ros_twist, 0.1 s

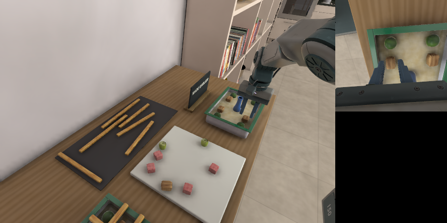R 463 -297 77, 0 0 -100, 100 -8 0, 29. Base. Camera 458 387 537, 37 -70 -62, -87 -49 4

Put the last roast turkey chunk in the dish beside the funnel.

twist: {linear: {x: 0.070, y: 0.214, z: 0.006}, angular: {x: 0.00, y: -0.03, z: 0.31}}
gripper: {position: 0.043}
cmd_vel: {linear: {x: 0.000, y: 0.000}, angular: {z: 0.00}}
